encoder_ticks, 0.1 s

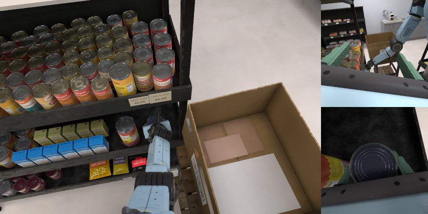R joints 20 2 10 36 -152 18 -39, 519 -281 773, 65 5 -76, 8 -100 0, 73. L joints 26 36 -16 112 122 -74 107, 374 106 1318, -13 -99 -7, -94 15 -31, 110. Torso joints 516. Camera 48 -287 1675, 52 -3 -85, -17 -98 -6
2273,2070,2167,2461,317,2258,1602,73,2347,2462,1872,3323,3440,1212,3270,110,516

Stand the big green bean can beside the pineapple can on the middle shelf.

2279,2076,2159,2443,337,2248,1589,64,2346,2462,1872,3324,3441,1211,3270,110,516
